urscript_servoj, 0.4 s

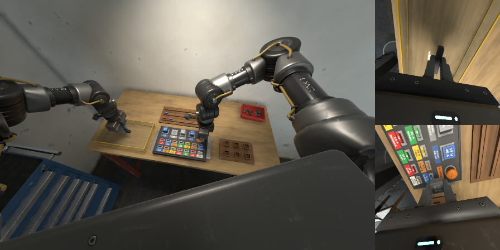R joints 90 24 -114 119 -68 -11 -64, 414 -172 72, 0 0 -100, 92 -40 0, 27. L joints 91 22 -126 78 -55 8 35, 583 249 35, 0 0 -100, 92 -39 0, 13. Torso joints 885. Base. Head -14 56. Camera 119 -18 659, 54 -14 -83, -24 -97 0
servoj([1.5685, 0.4143, -1.9966, 2.0739, -1.1927, -0.1994, -1.1142]) # right
rq_move(194) # right
servoj([1.5896, 0.3810, -2.2070, 1.3560, -0.9562, 0.1411, 0.6098]) # left
rq_move(224) # left
set_torso([0.885])
set_base([0.000, 0.000, 0.0000])
set_head([-0.2450, 0.9760])

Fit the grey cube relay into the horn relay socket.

servoj([1.5778, 0.1967, -1.9594, 1.7485, -1.1850, -0.0623, -1.1970]) # right
rq_move(254) # right
servoj([1.5988, 0.3841, -2.2042, 1.3667, -0.9628, 0.1426, 0.6144]) # left
rq_move(255) # left
set_torso([0.882])
set_base([0.000, 0.000, -0.0004])
